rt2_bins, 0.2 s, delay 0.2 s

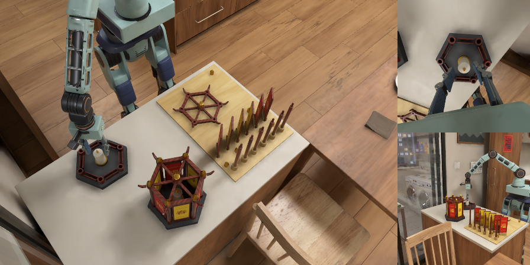R 390 -441 114, 0 -1 -100, -70 -71 0, 54. Base. Camera 1036 -583 1190, -37 37 -85, 66 75 4

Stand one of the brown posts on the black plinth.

0 146 150 149 127 125 128 160 128 128 128
